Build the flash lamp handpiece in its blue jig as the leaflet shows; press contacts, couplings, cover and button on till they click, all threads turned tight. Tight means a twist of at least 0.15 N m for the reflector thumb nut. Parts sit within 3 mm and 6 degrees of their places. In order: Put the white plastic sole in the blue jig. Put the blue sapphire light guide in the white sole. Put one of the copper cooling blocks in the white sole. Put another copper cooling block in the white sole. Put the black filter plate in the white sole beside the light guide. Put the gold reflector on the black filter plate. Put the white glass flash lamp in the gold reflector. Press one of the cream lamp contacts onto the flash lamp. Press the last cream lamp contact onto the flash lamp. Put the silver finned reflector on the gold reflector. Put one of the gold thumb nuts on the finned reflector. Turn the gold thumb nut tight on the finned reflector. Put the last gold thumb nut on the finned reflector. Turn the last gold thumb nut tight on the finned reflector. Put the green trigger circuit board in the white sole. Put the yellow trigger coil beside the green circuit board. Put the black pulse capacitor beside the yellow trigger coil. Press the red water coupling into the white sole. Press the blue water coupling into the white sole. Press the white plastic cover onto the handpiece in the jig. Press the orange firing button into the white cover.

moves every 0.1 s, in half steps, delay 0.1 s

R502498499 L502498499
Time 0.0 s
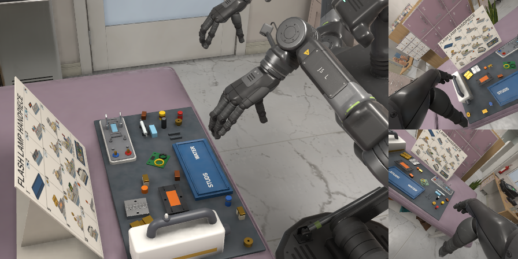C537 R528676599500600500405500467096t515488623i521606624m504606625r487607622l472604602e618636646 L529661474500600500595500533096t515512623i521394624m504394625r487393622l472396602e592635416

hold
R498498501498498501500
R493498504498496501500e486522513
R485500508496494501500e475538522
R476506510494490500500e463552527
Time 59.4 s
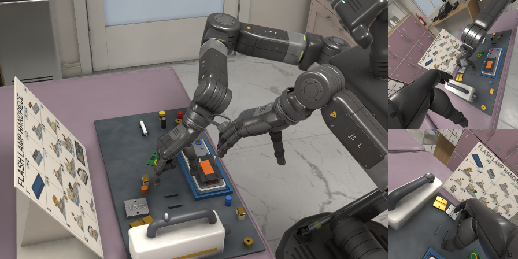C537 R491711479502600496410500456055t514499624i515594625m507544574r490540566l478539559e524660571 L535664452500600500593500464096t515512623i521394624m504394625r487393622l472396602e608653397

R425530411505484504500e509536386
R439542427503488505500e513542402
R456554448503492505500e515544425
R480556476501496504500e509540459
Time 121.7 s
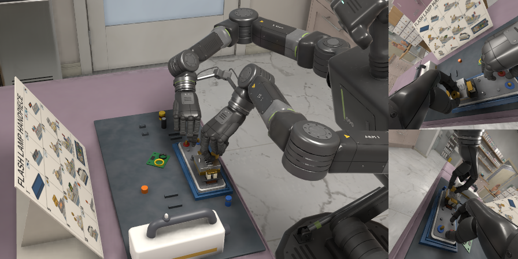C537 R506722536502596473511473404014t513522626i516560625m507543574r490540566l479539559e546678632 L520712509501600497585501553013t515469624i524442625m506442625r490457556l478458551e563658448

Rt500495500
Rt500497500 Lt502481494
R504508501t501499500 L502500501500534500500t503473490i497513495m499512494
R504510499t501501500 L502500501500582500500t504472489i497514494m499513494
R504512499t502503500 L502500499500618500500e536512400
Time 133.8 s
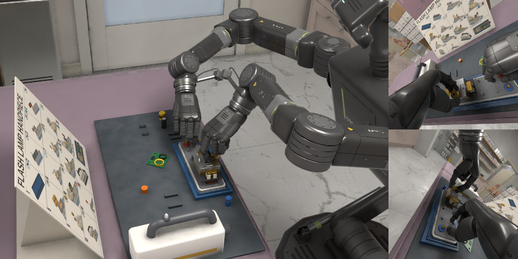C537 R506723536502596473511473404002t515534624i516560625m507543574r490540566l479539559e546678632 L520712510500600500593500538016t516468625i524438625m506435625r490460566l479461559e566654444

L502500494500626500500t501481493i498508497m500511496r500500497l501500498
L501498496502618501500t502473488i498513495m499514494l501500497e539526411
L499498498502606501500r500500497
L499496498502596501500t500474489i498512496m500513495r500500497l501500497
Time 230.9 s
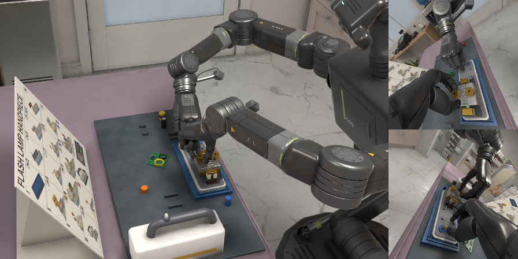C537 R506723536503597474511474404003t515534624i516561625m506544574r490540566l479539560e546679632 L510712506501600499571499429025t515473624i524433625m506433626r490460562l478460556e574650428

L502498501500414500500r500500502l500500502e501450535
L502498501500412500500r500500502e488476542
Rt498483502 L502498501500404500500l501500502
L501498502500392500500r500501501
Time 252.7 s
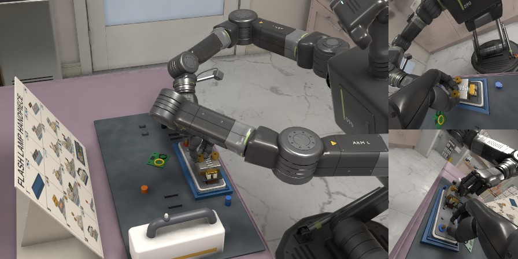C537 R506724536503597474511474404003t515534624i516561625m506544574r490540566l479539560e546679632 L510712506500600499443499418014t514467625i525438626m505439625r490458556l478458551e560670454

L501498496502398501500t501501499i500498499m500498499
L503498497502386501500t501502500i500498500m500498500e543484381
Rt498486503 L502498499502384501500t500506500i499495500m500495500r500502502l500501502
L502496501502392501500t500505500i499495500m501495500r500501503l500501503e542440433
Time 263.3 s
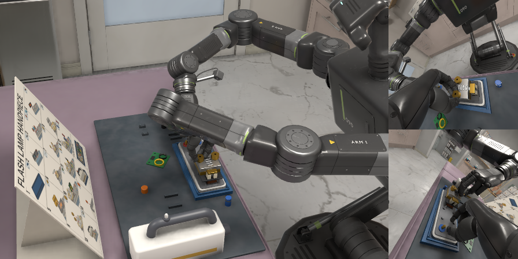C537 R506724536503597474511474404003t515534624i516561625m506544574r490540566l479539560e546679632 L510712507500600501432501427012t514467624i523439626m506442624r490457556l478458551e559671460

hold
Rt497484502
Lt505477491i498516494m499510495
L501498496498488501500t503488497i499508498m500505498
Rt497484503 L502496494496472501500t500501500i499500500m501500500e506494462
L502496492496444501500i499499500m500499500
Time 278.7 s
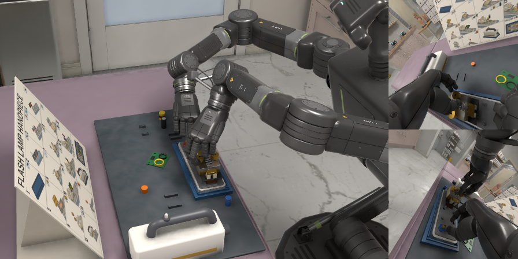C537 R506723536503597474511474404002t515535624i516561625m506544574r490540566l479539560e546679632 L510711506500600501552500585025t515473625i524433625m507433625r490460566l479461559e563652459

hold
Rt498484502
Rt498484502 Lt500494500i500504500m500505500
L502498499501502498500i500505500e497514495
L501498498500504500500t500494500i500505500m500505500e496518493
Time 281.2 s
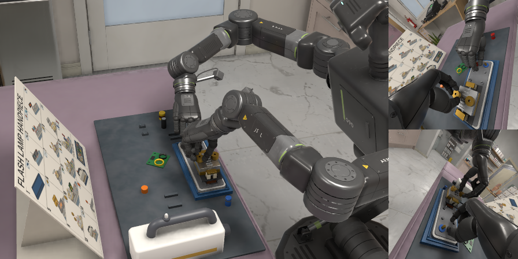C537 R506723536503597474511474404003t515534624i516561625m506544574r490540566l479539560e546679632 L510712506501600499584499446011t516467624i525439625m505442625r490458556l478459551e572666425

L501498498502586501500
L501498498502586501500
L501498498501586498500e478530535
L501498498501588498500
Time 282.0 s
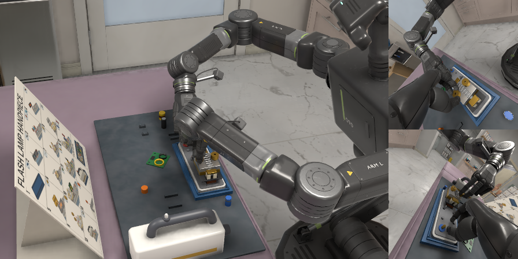C537 R506723536503597474511474404003t515535624i516561625m506544574r490540566l479539560e546679632 L509712506500600500483500401011t517465624i525438626m505442625r490457556l478458551e563675442

Rt498483502 L504498499499588498500e473460611
L505498497500574500500t497475490m500511495e480456602
R502498499500500500500 L503498497500474500500t495475489e506516471
hold
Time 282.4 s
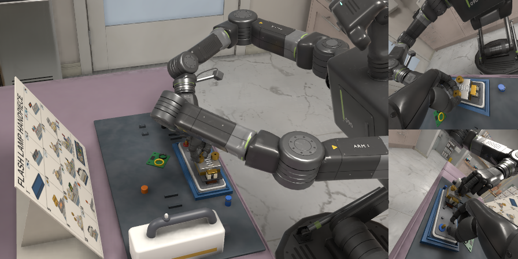C537 R506724536503596474511474404003t516535624i516561625m506544574r490540566l479539560e546679632 L509712507500600500437500422011t520466624i525438626m506443625r490457556l478458551e560671454

hold
Rt499491502
Rt499494501
Rt499495501 L502498501500500500500
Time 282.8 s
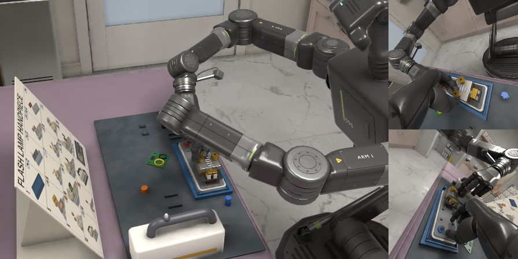C537 R506723536503596474511474404010t514527625i516561625m506544574r490540566l479539560e546679632 L509712506500600500459500409011t515466624i525439626m506441625r490457556l478458551e562674447

Rt499496501
Rt499497501
Rt500498501
Rt500499500 L502498501500496500500t498484494i497512496m500508497
R502508501t499500500 L502498501498484499500t500496499i499503499m500502499
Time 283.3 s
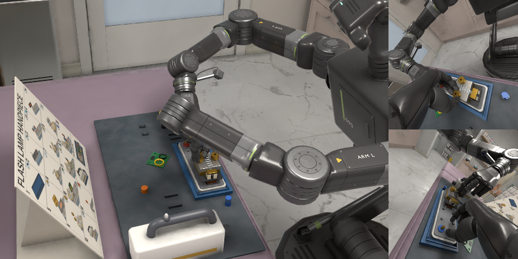C537 R506723536503597474511474404009t514528626i516561625m506544574r490540566l479539560e546679632 L509712506500600501459501409011t515466624i525439625m506442625r490457556l478458551e562674447

R502512501t500501499 L502498499498468499500t500501500i500499500m500499500
R502514499 L501500498498440499500i500498500m500498500
Rt500501500 L501500498499418502500t501501500i500497500m500498500e530498421
R503514497t500501500 L502500499500406500500t501501500i500497500m500497500
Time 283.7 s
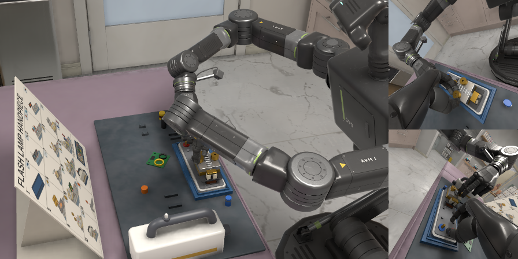C537 R506723537503597474511474404006t515531625i516561625m506544574r490540566l479539560e546679632 L509712506500600499480499402016t515469624i525437626m506440625r490457556l478458551e564675441

R503512497 L504498499502406501500t501504500i500496500m500494500r500501502l500501501
Rt499500500 L504500501502406501500t501504500i499497500r500504504l500500503e528460450
L504498501501416502500t500503500i499499500r500501505l500501503
L504498501502446501500t500501500r500501503l501502506
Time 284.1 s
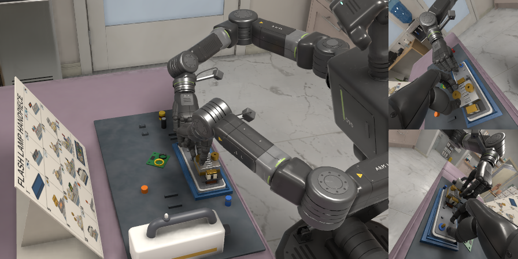C537 R505724536503597474511474404003t515534624i516561625m506544574r490540566l479539560e546679632 L510712506500600499550499413025t516473624i524433626m506434625r490459559l478459553e571667426

Lr500499504
Lt500499500l500500503
Lr500499503l500500502
Rt500497501 Lr500500502
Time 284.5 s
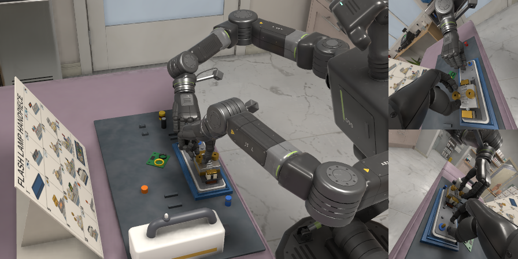C537 R505724536503597474511474404002t515535624i516561625m506544574r490540566l479539560e546679632 L510712506500600500563500422025t516473624i524434626m506434625r490458563l478460558e572666425

hold
Lt499497500i500504500m500503500r500501502
R505510497 L502498499500502500500t499495500i500506500m500505500l501500501
R504512499t500496502 L502498499500504500500i500506500r500501501
R504514499t500495502 L501498498500506500500t500501500i500506500m500505500
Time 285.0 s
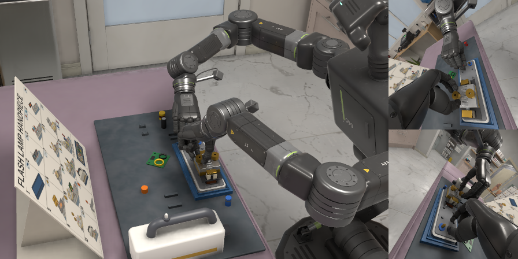C537 R506724536503596474511474404002t515536624i516561625m506544574r490540566l479539560e546680632 L510712506500600500562500421019t515471625i524438626m506437625r490459566l479461560e572666425

R502516499 L501498498500506500500t500501500i500506500m500505500
Rt500493502 L501498498500506500500i499501499m500505500
L501500498500508500500t500498500i499502499m500501500
Rt500491502 L501500498500520500500t501486496i498508497m500505497r500500499l500500499
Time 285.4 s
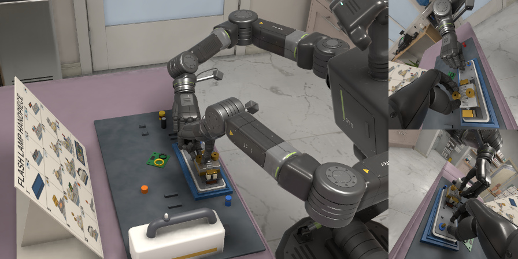C537 R505724537503596474511474404000t515537624i516561625m506544574r490540566l479539560e546680632 L510712506500600500559500419017t515473625i524440626m506441626r490460566l479461560e572667425

L502498499500532500500t502477493i498513496m499509495r500500497l500500497
R505516497t500490502 L502498499500540500500t502479493
Rt500489502 L500498500500542500500i498513495r500500497l501500497
L500498500500542500500r500500497l501499498e487514523
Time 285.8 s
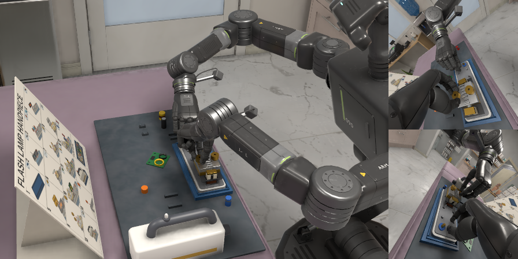C537 R505724536503596474511474404001t515536624i516561625m506544574r490540566l479539560e546680632 L510712506500600500539500408012t516469624i524442626m505443624r490460563l479461557e570672428

Rt500489502 L500498500500540500500t499481494l501499498
L502498499500540500500r500500497l500500498
Rt500489502 L502498499500540500500t497479492i496514495l500500498
Rt499488503 L502496499500542500500t496476491i496516494m501508496r500499497l500500498
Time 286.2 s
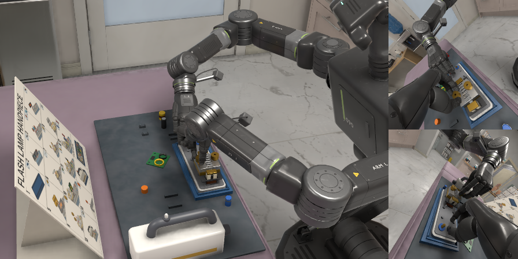C537 R505724536503596474511474404002t515535623i516561625m506544574r490540566l479539560e546679632 L510712506500600500513500401011t520468624i525441626m505444624r490460560l479460555e567674433

L502498501500540500500t495474489i496518493m501509495l500499498
L504498501500530500500t493475490r500499498l500499498
R502498499500500500500t499487503 L502498499500494500500i496520492m500507496
Lt489474490r499499499l500499499
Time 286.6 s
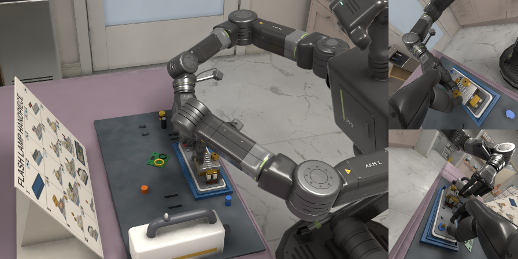C537 R505724536503596474511474404002t516536624i516561625m506544574r490540566l479539560e546679632 L509712506500600500491500400011t524468624i525440626m506446624r490459557l479459552e565675437

hold
Lt489474489r500499499
Rt499492501
R502498499t499493500 Lt488474489m500506497r500499499
hold
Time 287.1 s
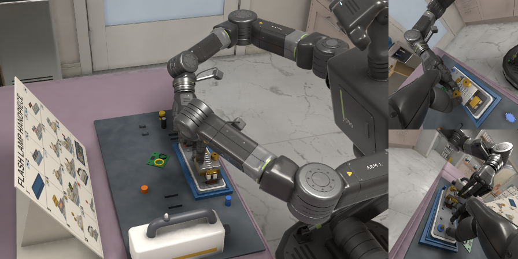C537 R505723536503596474511473404007t515530625i516561625m506544574r490540566l479539560e546679632 L509712506500600500499500400011t522468624i526440626m506445624r490458556l478458551e566675435

Rt499495500 Lt487474489
Rt499499500
R502498499t499500500
Rt500502500 Lt486474489
Rt500503500
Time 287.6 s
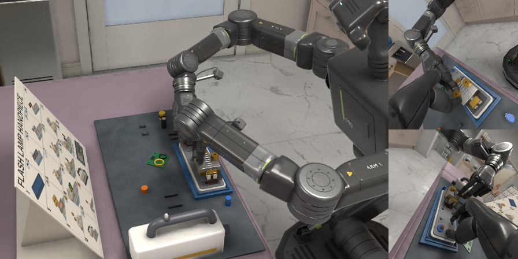C537 R505723536503596474511474404010t514527625i516561625m506544574r490540566l479539560e546679632 L509712506500600500499500400011t521468624i526440626m506445624r490457556l478458551e566675435

Rt500504500
Ri499502500 Lt490475490i494519493m500505498
R502500501t500502499 Lt494488496i497509497m500503499
R502504501i500502500 Lt500501500i501500500m501500500
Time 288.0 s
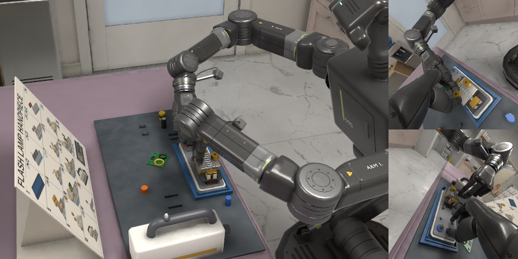C537 R505723536503596474511474404007t515531625i515562625m506544575r490540566l479539560e546679632 L509712506500600500499500400012t520468624i525440627m506444624r490457556l478458551e566675435

Li502499500m500499500
R502502501 Lt500502500i501498500m500498500
Lt499502500i500498500m500497500
L504496499t499503500i499497500m500496500
R502488499 L505474497500500500500t497505500i499493499m500490500r500502503l500500502
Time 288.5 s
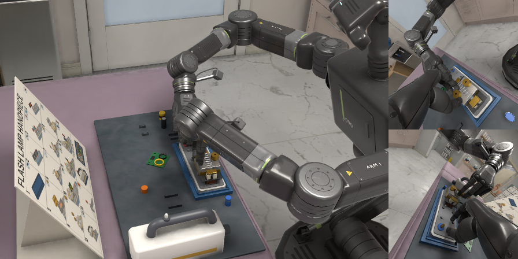C537 R505723536503596474511474404006t515532624i515563625m506544575r490540566l479539560e546679632 L509712506500600500499500400016t521471624i527438627m506443624r490457556l478458551e566675435

R502466499 L505444495500498500500t496502500m500490501r500502506l501502505
R502446499 L514420473500480500500t496500500i498497499r500502506l500501503
R502440499 L531414440500454500500m500498501r500500503l501502505e544452423
R501454496501510498500 L546422411500432500500t498499500i498502500m500501500r500500502l500501504e572448389
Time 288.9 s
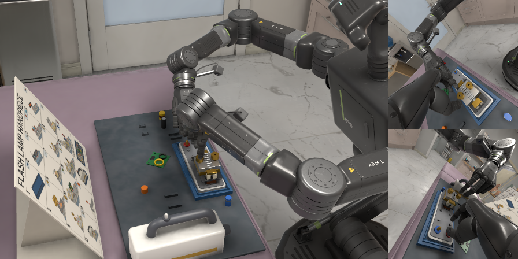C537 R505717536503596474511473404006t515532624i515563625m506544575r490540566l479539560e546677632 L511701503500600500507500400027t517474624i525432626m506432625r490460562l478460555e570668429

R497474495504526495500 L554432395500418500500r500500502e593448383
R491494495507548490500 L556454389500414500500i500501500r500501503e602458394
R485500496508568486500 L556474389500412500500r500500502e607466407
R485504494506576485500 L553494400501420498500r500500502e597476427
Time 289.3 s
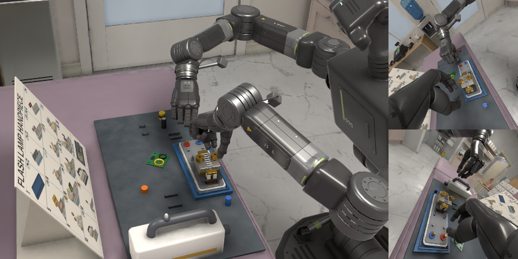C537 R504712536502597476488477404006t515532624i516563625m506544575r490540566l479539560e548674634 L521689482499600499559500419025t515473624i524433626m506433625r490460564l478461559e590659406

R486504492506576487500 L544504417501432498500
R486504492506574487500 L536508431501444498500
R486504492508574488500 L528510445500456500500
R486504492507578490500 L522510458500468500500
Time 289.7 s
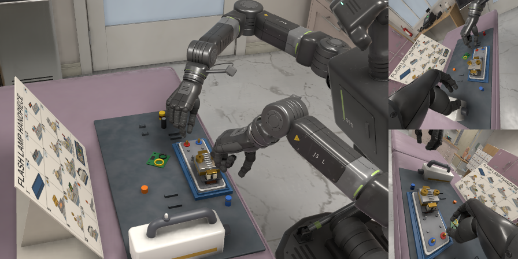C537 R501714535500598480445483418006t515532624i516563625m506544575r490540566l479539560e548672635 L529690468500600500587500450025t515473624i524433625m506433625r490460566l478461559e602657399

R484504491505580489500e465484463 L512506478498482499500
R483504493505580491500 L507502491
R483504493505574491500
R487506494504564493500
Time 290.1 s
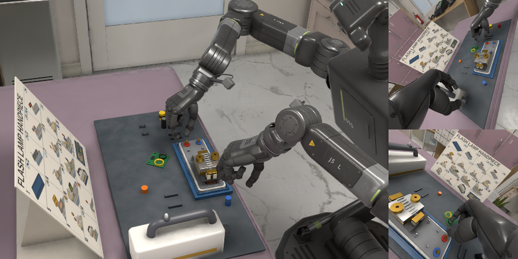C537 R497715533498599484407492464006t515532624i516563625m506544575r490540566l479539560e540669626 L532692462500600500593500464025t515473624i524433625m506433625r490460566l478461559e607658396

R493514496504546495500
R497520497503530497500
R500516500502514499500
hold
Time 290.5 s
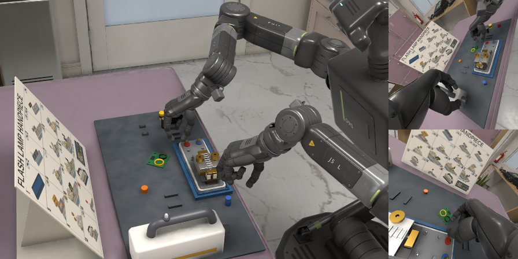C537 R495718532497599487400496492006t515532624i516563625m506544575r490540566l479539560e536669619 L532692462500600499593499464025t515473624i524433625m506433625r490460566l478461559e607658396

hold
hold
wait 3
R501498502
hold
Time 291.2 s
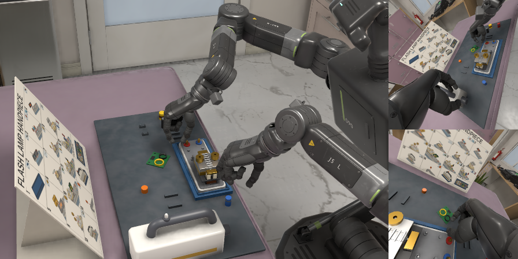C537 R495719533497599487400496493006t515532624i516563625m506544575r490540566l479539560e536669619 L532692462500600499593499464025t515473624i524433625m506433625r490460566l478461559e607658396

R502498501
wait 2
Rt500498501i499503501
Rt500488502i499514502
Rt500473502i499530501
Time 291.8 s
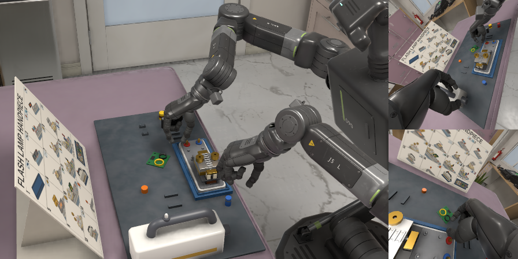C537 R495719533497599487400496493012t515529625i515567627m506544575r490540566l479539560e536669619 L532692462500600499593499464025t515473624i524433625m506433625r490460566l478461559e607658396

Rt500463499i499537498
Rt501467497i501529496
Rt500480496
Rt500492498
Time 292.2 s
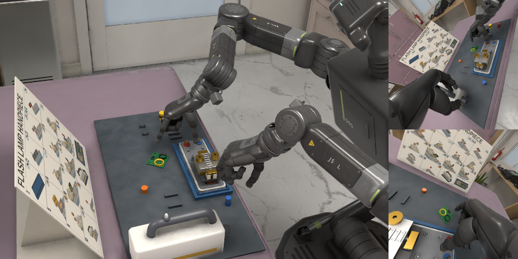C537 R495719533497599487400496492069t515490624i515605624m506544575r490540566l479539560e536669619 L532692462500600499593499464025t515473624i524433625m506433625r490460566l478461559e607658396

hold
Rt500502501i500499500
R498500499500514500500t500510502i499494502
R492502498503536497500t500512501i499489501e477490463
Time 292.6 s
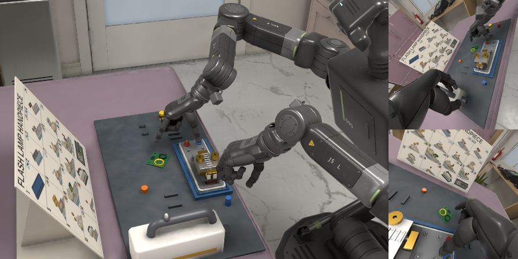C537 R495719533497599487400496495068t515491624i515604624m506544575r490540566l479539560e535669619 L532692462500600499593499464025t515473624i524433625m506433625r490460566l478461559e607658396

R487506494504560495500t500513500i500485499e464488436
R484506491504576495500i500488496e457492415
R484508491504584495500t500504499i500494496e458500405
R484508491504588495500t500500497i500496494e463504402
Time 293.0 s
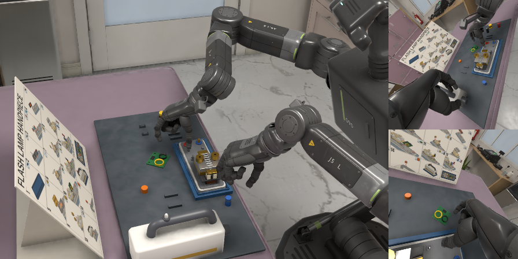C537 R492720532496599490406499535046t515504625i515588623m506544575r490540566l479539560e530667609 L532692462500600499593499464025t515473624i524433625m506433625r490460566l478461559e607658396

R483508493503588497500t500502496e471490403
R485508494503586497500t500504493i500499498e481466403
R483506493502586499500t500508500i500494500m500500499r500500499l500500499e490448402
R483504493502586501500t500500499i500501500r499500500e497446399
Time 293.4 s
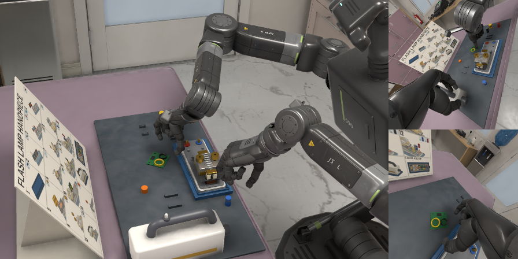C537 R488723530494600495449501586040t515508620i515584618m506544574r490540566l479539560e524662585 L532692462500600499593500464025t515473624i524433625m506433625r490460566l478461559e607657396

R483508493502586501500t500501499i500499500e502458403
R481506495499586502500t498499496i500503500e504474410
R483508495499578504500t500500497m500500501e504496424
R485508496499570504500t500499498r501500500e501518438
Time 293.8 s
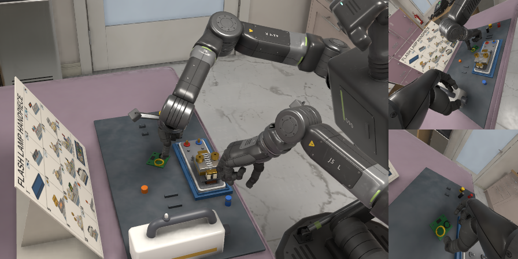C537 R484725529491600500505500600040t514509618i515585618m506544574r489540566l478539559e525656568 L532692462500600499593499464025t515473624i524433625m506433625r490460566l478461559e607658396

R490518497499552502500
R494528500499534502500
R498528499499516502500l500500501
hold
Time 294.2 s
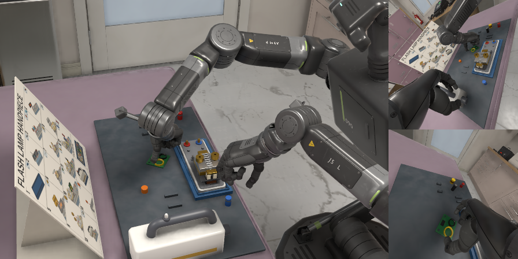C537 R482729528490599503532500595041t515508617i515585618m506544575r490540566l479539559e524662562 L532692462500600499593499464025t515473624i524433625m506433625r490460566l478461559e607658396

hold
R501496502498500499500
R501498502
R501500502
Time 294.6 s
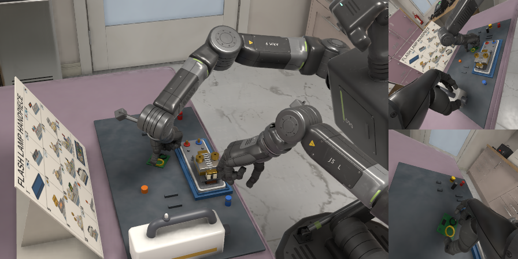C537 R482730528490600502532501595041t515508617i515585618m506544575r490540566l478539560e524662562 L532692462500600499593500464025t515473624i524433625m506433625r490460566l478461559e607658396

R501506502
R501512502499500502500
R501516502
R501516502
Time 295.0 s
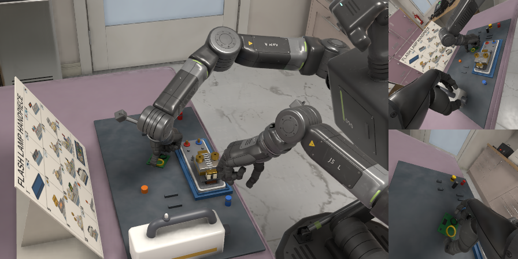C537 R482732528490599502532502595041t515508617i515585618m506544575r490540566l478539560e524663562 L532692462500600499593500464025t515473624i524433625m506433625r490460566l478461559e607658396

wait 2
R502502501i500501500
hold
Rt500500499i500500499
R501504502t500505492i500495492
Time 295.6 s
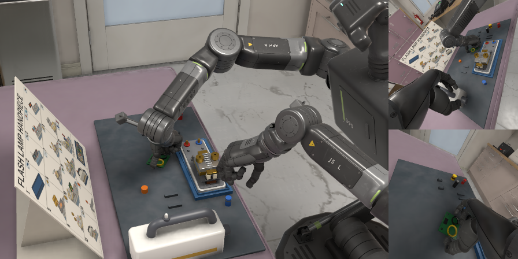C537 R482733528490599502532501595041t515509617i515585618m506544575r490540566l478539560e524664562 L532692462500600499593500464025t515473624i524433625m506433625r490460566l478461559e607658396

R501506502
R501506502t501505493i501495493
R502502501t501505496i501496496
R504502501t501505497i501495497
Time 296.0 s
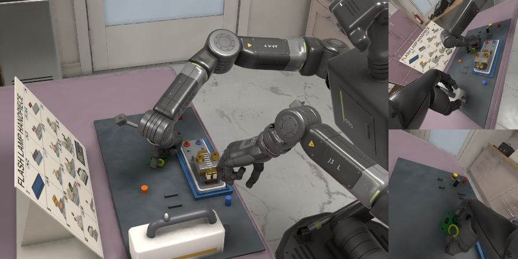C537 R482735528490599502532501595032t515514609i516579609m506544575r490540566l478539560e524665562 L532692462500600499593499464025t515473624i524433625m506433625r490460566l478461559e607658396

Rt501505498
R501498502t499500500i499500500
Rt499502500i500497500m500500498r500500499l501500498
Rt500504499i501495499m500500497r500500497
Rt500503499i500496499m500500497l501500497
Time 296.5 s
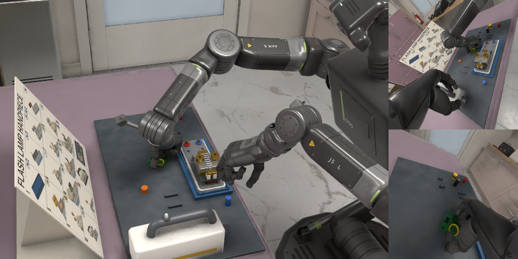C537 R482735528490599502532501595029t516517607i516578608m506544574r490540566l479539560e524665562 L532692462500600499593500464025t515473624i524433625m506433625r490460566l478461559e607658396

R502496501t500506498i501494498m500500497r500500497
R502492501t500507498i501493498m500500497r500500497l500500497
R502486501i501492498m500500497
R501482502m500500497r500500497l500501498
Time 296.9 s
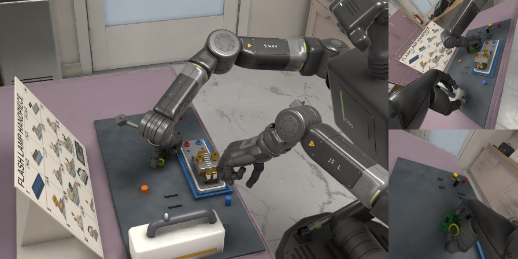C537 R482734528490599502532501595028t516517607i516578608m506544570r491540562l479539556e524664562 L532692462500600499593499464025t515473624i524433625m506433625r490460566l478461559e607658396

R503462503500496500500m500500497r500500497l501501498
R506432502501492498500e508458502
R512420501501474498500m500500497r499501498l500501498e514430508
R522430502501450496500e515426521
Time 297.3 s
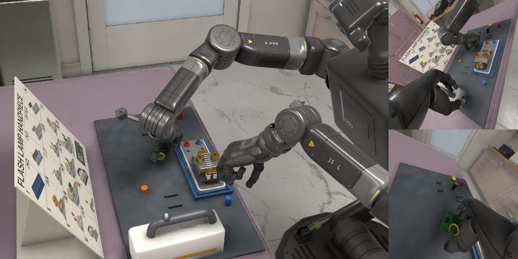C537 R482725528490600502529501596028t516517607i516578608m506544566r491540559l479540553e525656564 L532692462500600499593499464025t515473624i524433625m506433625r490460566l478461559e607657396

R532448503504432495500e515438537
R533462501504426495500m500501498r500501498l500501498e513452543
R533464501502424494500e513456551
R532468503502426494500e516462556
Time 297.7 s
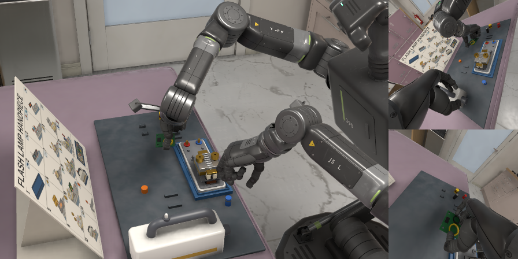C537 R488715528493600499482499598029t516517607i516578608m506544564r490541557l478541552e528644573 L532692462500600500593500464025t515473624i524433625m506433625r490460566l478461559e607658396

R533468501499426496500r500502499e517464557
R533474501499426496500e515478566
R535486501499424498500e509498571
R532496503499424498500e509506571
